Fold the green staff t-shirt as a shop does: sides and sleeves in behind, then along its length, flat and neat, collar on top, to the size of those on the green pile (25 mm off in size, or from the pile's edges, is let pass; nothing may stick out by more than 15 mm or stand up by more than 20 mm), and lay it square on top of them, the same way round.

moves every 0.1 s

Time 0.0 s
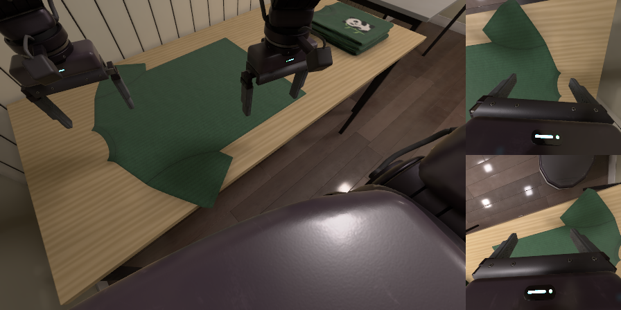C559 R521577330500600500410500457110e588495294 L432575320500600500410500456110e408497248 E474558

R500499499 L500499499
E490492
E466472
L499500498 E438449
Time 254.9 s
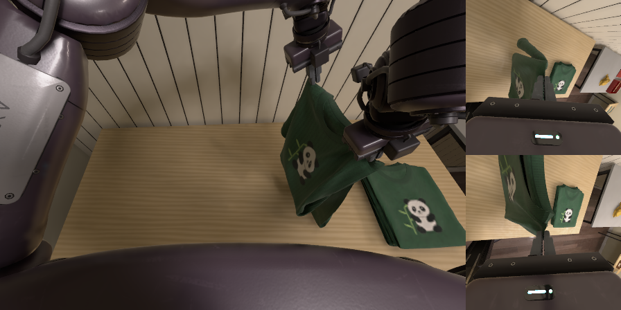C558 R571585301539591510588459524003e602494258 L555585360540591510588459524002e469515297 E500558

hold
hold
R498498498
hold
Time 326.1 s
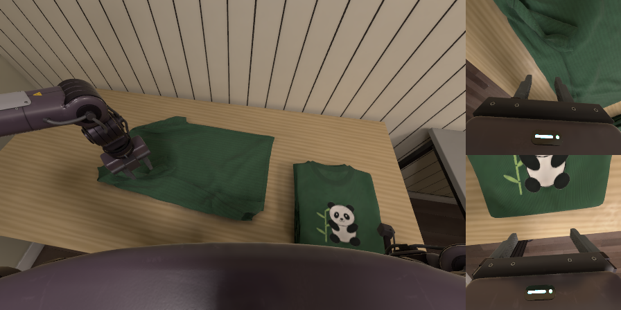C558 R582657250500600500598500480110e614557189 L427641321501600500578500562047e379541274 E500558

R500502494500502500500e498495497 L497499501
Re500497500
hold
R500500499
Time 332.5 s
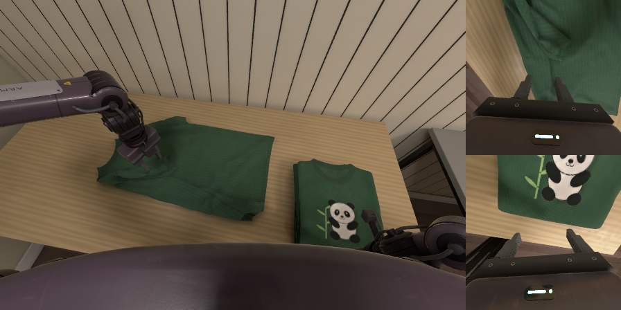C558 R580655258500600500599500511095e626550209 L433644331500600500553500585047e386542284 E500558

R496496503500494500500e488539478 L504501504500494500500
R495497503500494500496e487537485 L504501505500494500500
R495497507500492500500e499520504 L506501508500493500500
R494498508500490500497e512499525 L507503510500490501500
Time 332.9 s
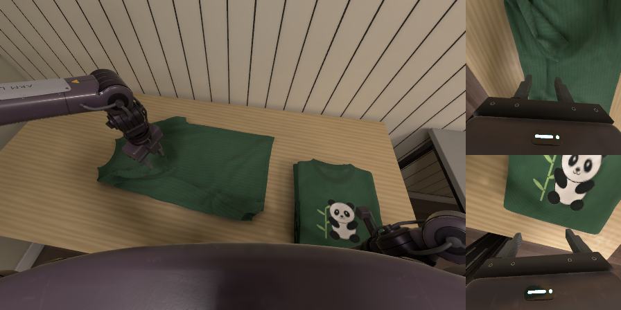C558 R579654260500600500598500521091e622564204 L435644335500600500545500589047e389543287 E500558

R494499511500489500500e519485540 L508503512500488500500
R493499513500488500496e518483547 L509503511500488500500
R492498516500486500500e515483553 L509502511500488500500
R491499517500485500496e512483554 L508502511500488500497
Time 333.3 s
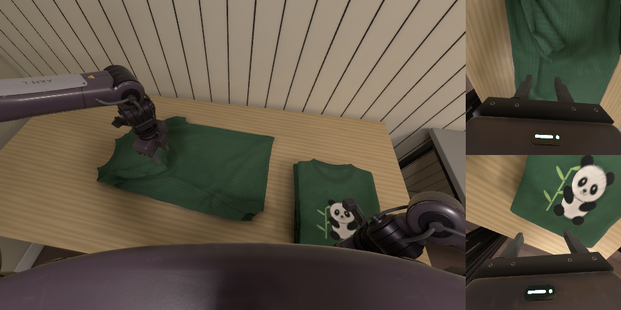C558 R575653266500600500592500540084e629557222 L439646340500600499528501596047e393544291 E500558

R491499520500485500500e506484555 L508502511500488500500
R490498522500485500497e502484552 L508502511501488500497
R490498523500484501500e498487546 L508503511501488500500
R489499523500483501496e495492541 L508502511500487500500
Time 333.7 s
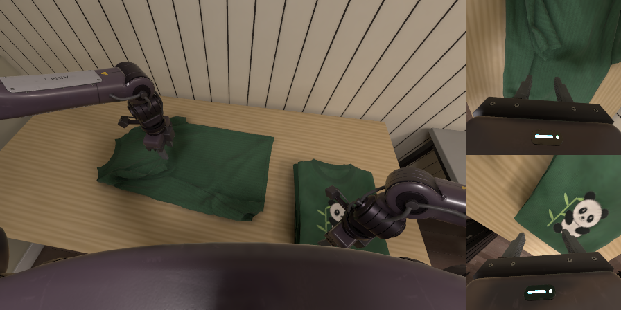C558 R572653275500600500580500560077e631551244 L443647345500600500509500600044e398546295 E500558

R489499524500483500500e493498539 L509502511500488500500
R489499525501484500497e492500534 L509502511500489500500
R489499526501484500500e491504529 L508502511500489500500
R489498526500484500496e490504529 L507502510501489500500
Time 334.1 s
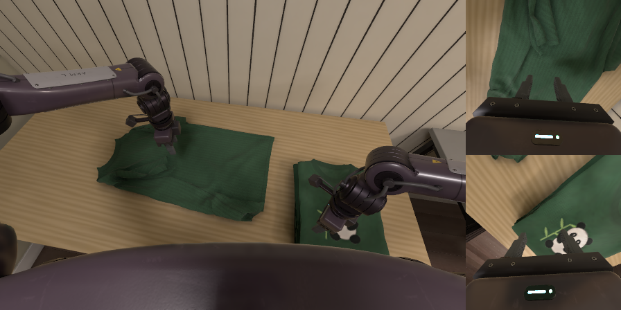C558 R567653287500600500562500578070e627551259 L447648350500600499491501600044e403548299 E500558

R489499525500484500500 L507502509501489500500
R490499526501484500496 L507502509500489500500
R491499525500485500500 L507501509500490500500
R491498525500485500497 L506502508500491500500
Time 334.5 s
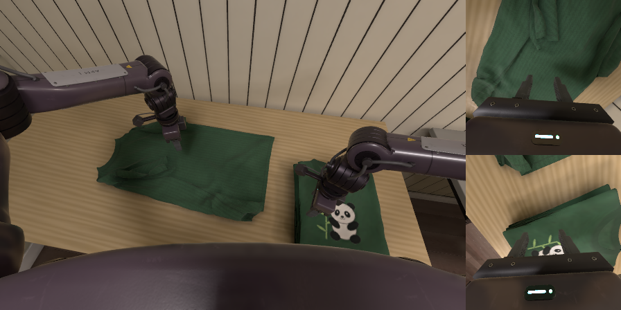C558 R563653299500600500541500591062e623551270 L450649355500600499475500597044e408550302 E500558

R491498524500486500500 L506502507500491500500
R491499522501487500496 L506501507500492500500
R492499520501488500500 L505500507501493500500
R493499519500489500496 L504501506501493500500
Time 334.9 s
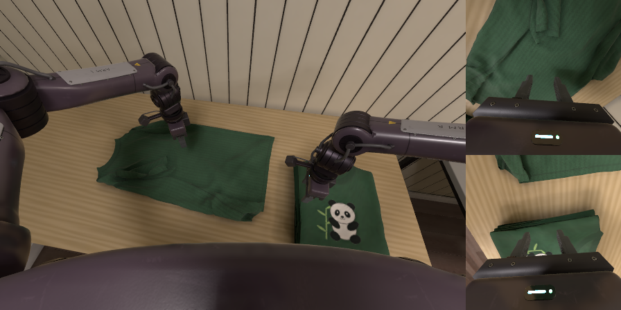C558 R559652309500600500522500598055e618550278 L453650358500600500463500593044e412552304 E500558

R493499517500490500500 L504501504500494500500
R494499515500491500497 L503501504500495500500
R495499512500493500500 L503500503500496500500
R496499509501495500496 L502500502500496500500
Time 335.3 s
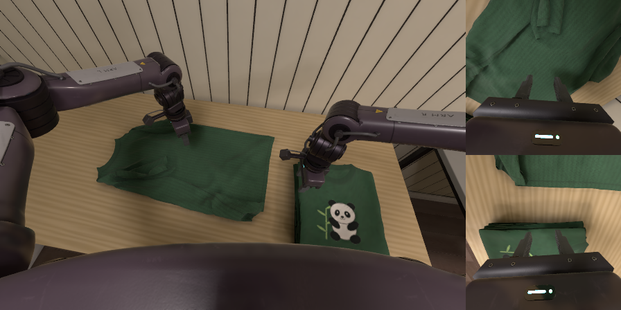C558 R557652316500600499508501600048e614550283 L454651361500600499456500590044e415553305 E500558

R497499506501496500500 L501499501
R498499504500497500500 L501499500501499500500
hold
hold
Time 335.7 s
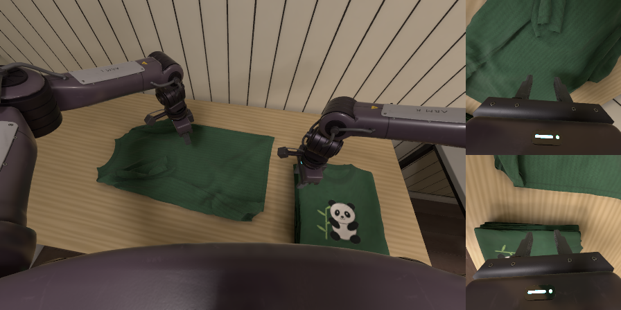C558 R556652318499600500504500600044e613549285 L455651362499600500453500588044e416553305 E500558

hold
B499502499
B497509495
B494521490
B491533484
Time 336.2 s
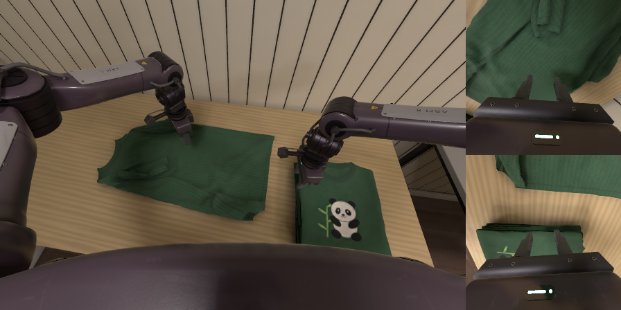C558 R555653318499600499504501600044e610549284 L454651361499600500453500588044e414553304 E500558

B488543480
B485551476
B484557473
B484560471
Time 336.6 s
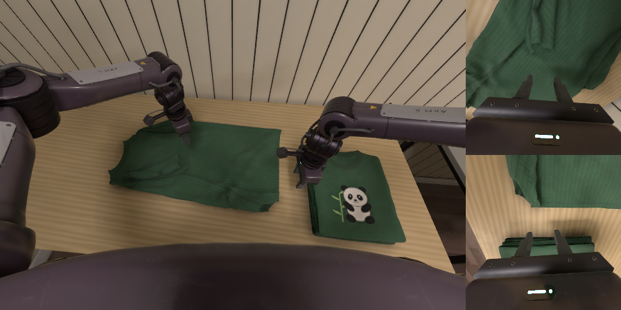C558 R555652318500600500504500600044e612549285 L454651362500600500453500588044e415553305 E500558

B484559471
B484556472
L500500499 B486551475
B488545479
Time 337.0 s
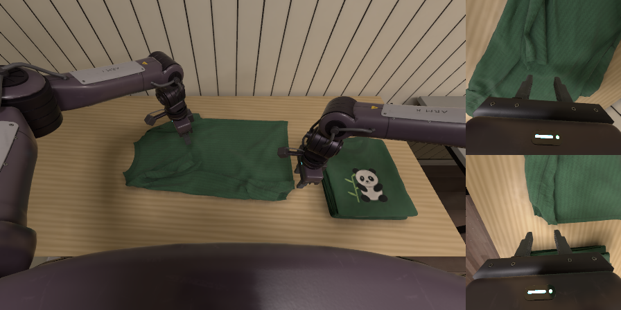C558 R556652319500600500504500600044e613550285 L455651362500600500453500588044e417554305 E500558

B490535483
B493524488
B496512494
hold
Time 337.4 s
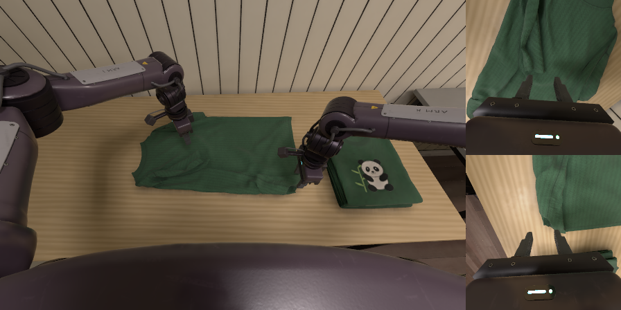C558 R557652319500600500504500600044e615550285 L456651362500600500453500588044e418554306 E500558

hold
R502500499
hold
hold
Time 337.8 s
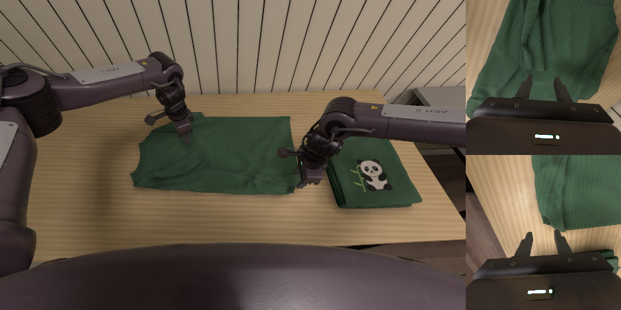C558 R555653318499600499504501600044e612549284 L455651362499600500453500588044e415553305 E500558

hold
hold
hold
hold
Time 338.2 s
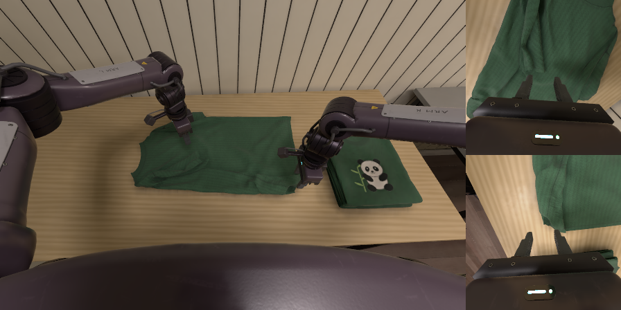C558 R556652318500600500504500600044e613549285 L455651362500600500453500588044e416553305 E500558

hold
R500501499 L500501498
R500503499 L500503496500499500496
R500505498 L501506495500498500500
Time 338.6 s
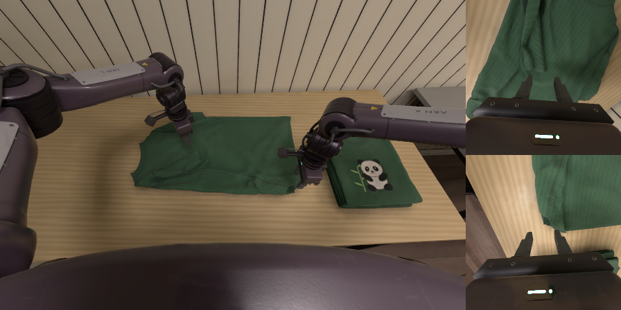C558 R556653318499600500504500600044e613550285 L455652361499600500453500588044e416554305 E500558

R501508498 L503509494500498500494
R501511499500499500500 L504512493500498500500
R501513499 L504513492500497500500
R502514498500499500500 L504514492500497499500
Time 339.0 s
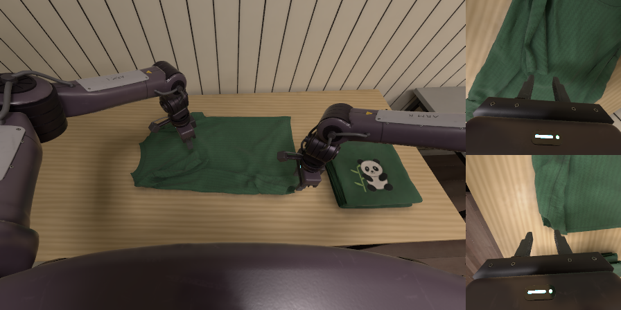C558 R556658318499600499503501600044e612552285 L457657359499600500449500586038e416557305 E500558

R502515498 L505516491500497499496
R502516498501499500500 L504516492501497500500
R502515499 L504517492501497500500
R502515498 L503516493500497500500
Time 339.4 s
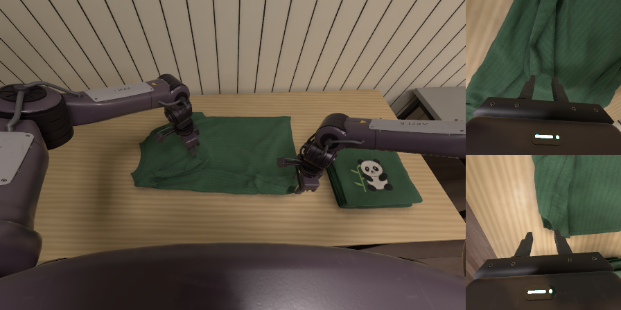C558 R558665318500600500502500600044e611555286 L459665356500600500445500584034e417561304 E500558

R502514499 L503514493500498500496
R501512499500499499500 L502512495500499500500
R500510499 L502511496500499500500
R500509498 L500509498
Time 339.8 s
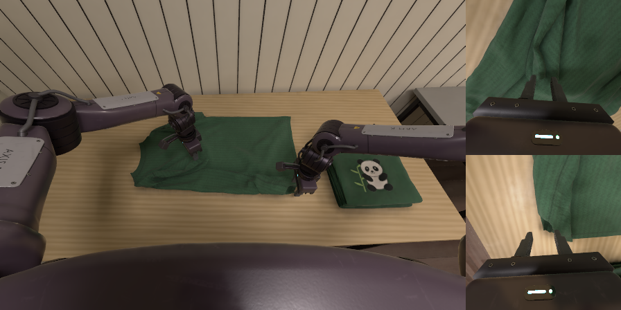C558 R558671318500600500501500600044e610558287 L460671354500600500443500582030e418565304 E500558

R501509498 L499508498
R500508499 L500508498
R500508499 L500508499
R500508499 L499507499
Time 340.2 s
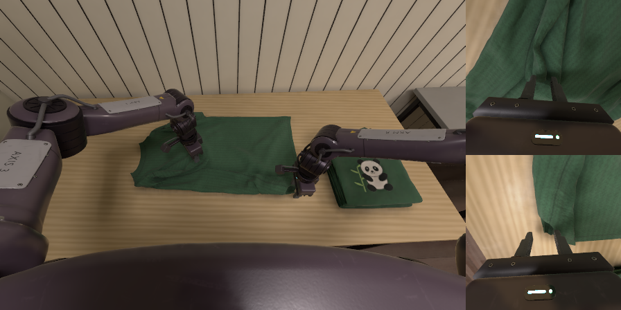C558 R559675318500600500501500600044e609560287 L460675354500600500443500582030e420567304 E500558

R500508499 L500507498500500500497
R500508499 L500507498500500500497
R500507499 L499507499
R500506499 L499506499
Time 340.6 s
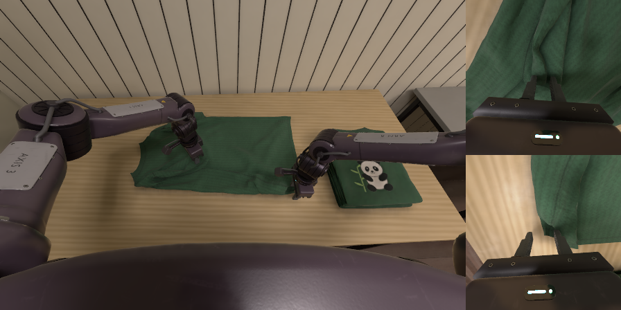C558 R559679318500600500501500600044e608562288 L460678354500600500443500582027e421569304 E500558

R500506499 L500505499
R499505498 L499504499
R499503498 L499503498500500500497
R500502499 L500502498500500500509
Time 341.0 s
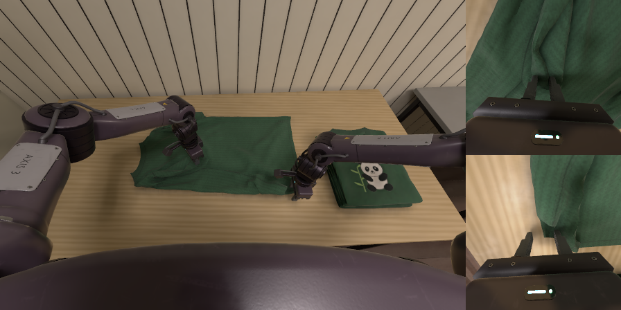C558 R559681317500600500501500600044e607563288 L460680354500600500443500582024e422571304 E500558

L500501499
R500500499
hold
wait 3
R500500499
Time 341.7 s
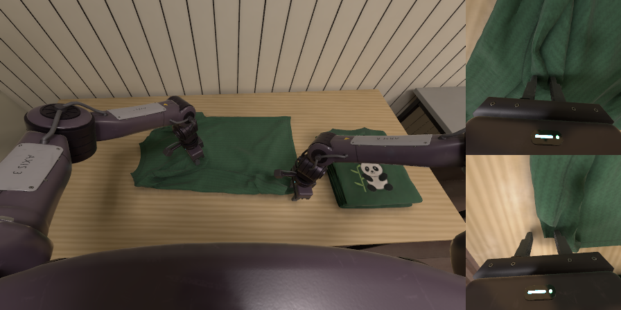C558 R559682318500600500501500600044e607563288 L460681354500600500443500582026e422571304 E500558

R500501499
L499500498
R499501499
R499501499
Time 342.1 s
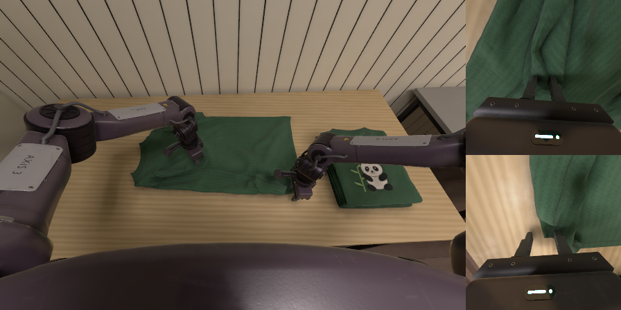C558 R559683318500600500501500600044e607564288 L460681354500600500443500582026e422571304 E500558

R499501499 L500500499
R500501499
R500501499
L499501499
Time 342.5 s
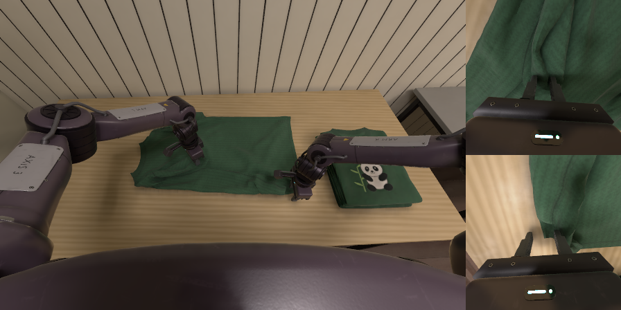C558 R559683318500600500501500600044e607564289 L461681354500600500443500582026e422571304 E500558

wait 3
R500501499500500500496
hold
R500501499499500500492
R500501500 L500500499
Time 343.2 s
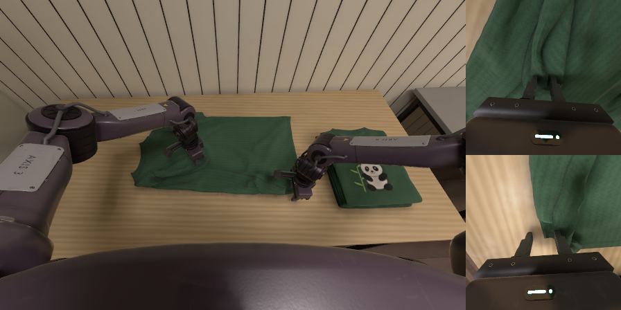C558 R559683318500600500501500600039e607564289 L460681354500600500443500582026e423571304 E500558

R500501501500500500488
R500501501
R500501501500500500496 L499500499
hold
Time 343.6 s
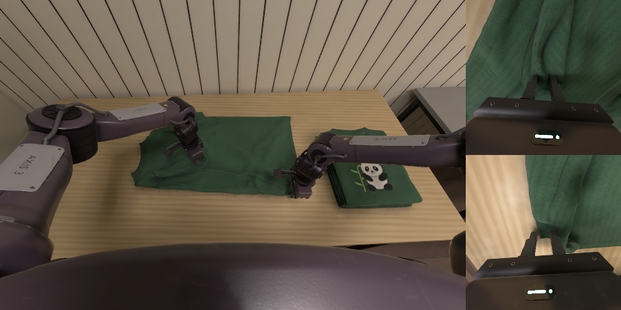C558 R559683319500600501501499600028e607564289 L460681354500600500443500582026e423571304 E500558

R500500501499500500496 L500500499500500500495
R500501502 L500500499
R500501502500500500496 L500501498500500500490
R500501502 L500500497500500500490
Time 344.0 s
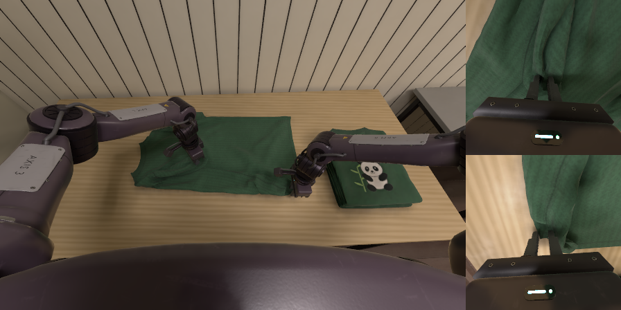C558 R559683320500600500501500600019e606564289 L461682354500600500443500582016e423572304 E500558

R500501501500500500495 L501500497501500500497
R500501502 L501501497
R500501501499500500497 L501500497500500500496
R500501502 L501500496
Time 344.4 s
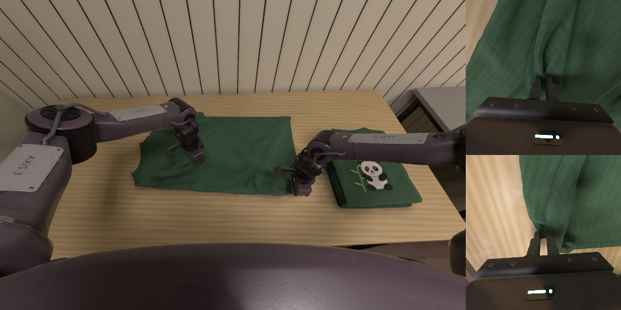C558 R559683321499600500501500600012e606564290 L461681353500600500443499582010e422571304 E500558

R500501502500500499497 L501501496500500499497
R500501502 L501501497
R500501501500500500495 L501501497
R500501502 L501501496
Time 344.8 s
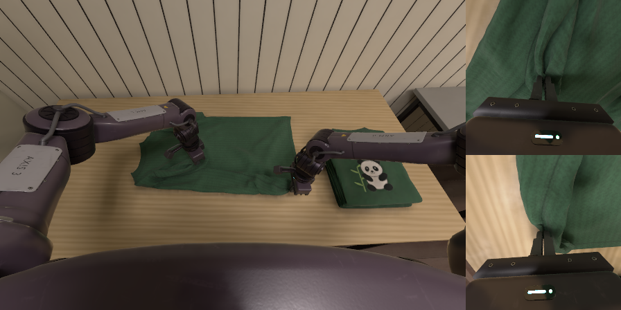C558 R559683322500600500500500600003e606564290 L462681352500600501443500582005e422572304 E500558

R500501502 L501501496
R500501503 L501501496
L501501497
hold
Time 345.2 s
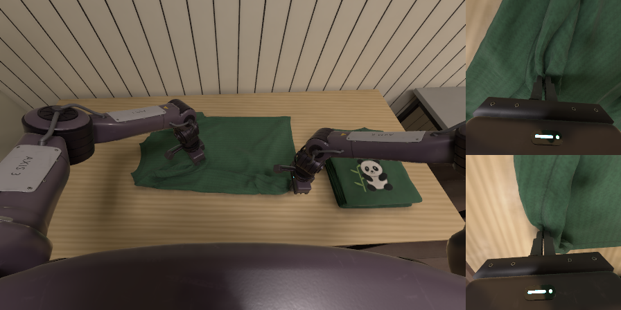C558 R559683323500600500500500600003e605564290 L462681352500600501443500582005e421572304 E500558

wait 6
R500500500 L500500498499500500500
hold
R500499500 L500499498
R500498499 L500497497
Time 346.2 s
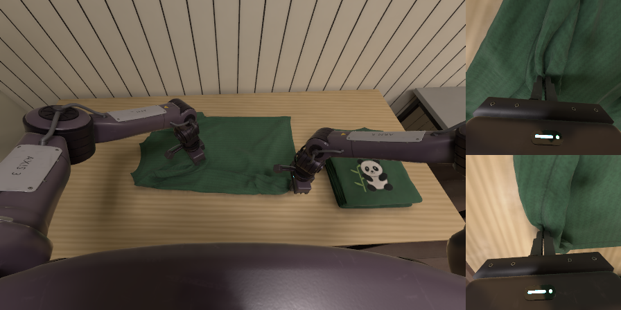C558 R559683323500600500500500600003e605564290 L462681352500600500443500582005e421571304 E500558

R501496499 L499493497500501500500
R501494498 L497489497500503500500
R500492497 L495483496500504500500
R500491497 L494479494500505500495
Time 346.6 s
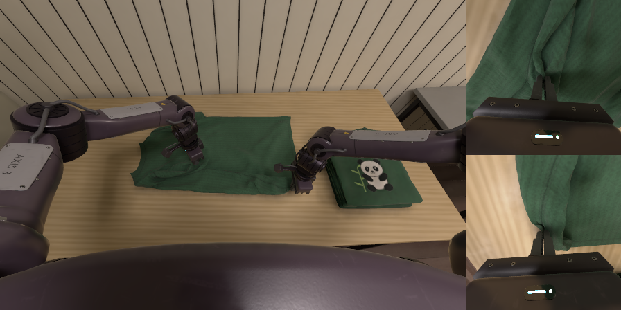C558 R559681322500600500501500600003e606563289 L461677350500600500446500584004e418569303 E500558

R501490497 L492477493500507500500
R501491497 L491476492500508500500
R501492496 L490477492500508500500
R501492496 L491479491499508500500
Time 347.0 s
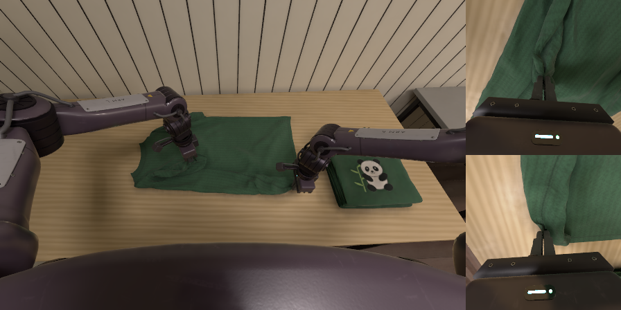C558 R560677321500600500501500600003e608561288 L457667348500600500456500590003e411562301 E500558

R502493496 L491482490499509500500
R502494496500501500500 L491483489500510500500
R502495495 L490484486500510500500
R502495495 L490483484500511500500e486486493
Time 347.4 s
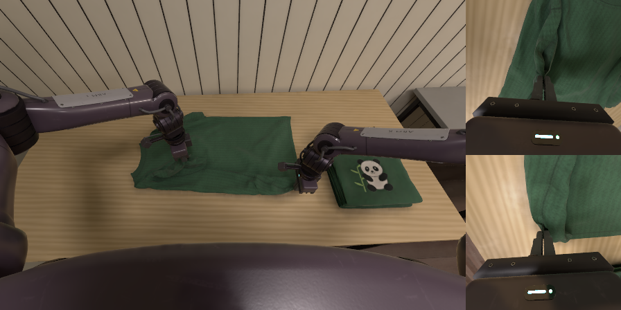C558 R561674320500600500501500600003e610559286 L453659343500600500469500595003e404558298 E500558

R502495495 L490484482500512500500
R502495495 L490484481500512500500
R503496495 L490485480500513500500
R503496494 L490486480500514500500
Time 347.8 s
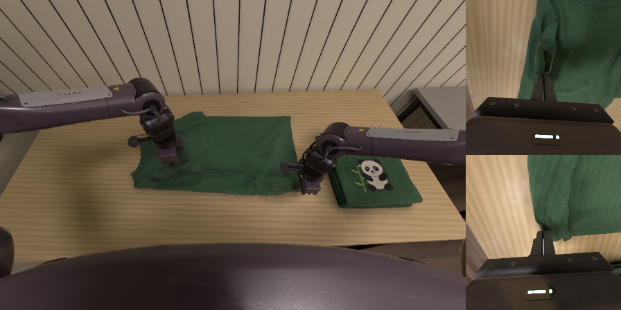C558 R562672318500600500501500600003e612558285 L449652335500600500488500599003e396552294 E500558

R502496494 L489489479499514500500
R502497495 L490491479499513500500
R502498495 L491493479500513500500
R503499494 L491495480500513500500
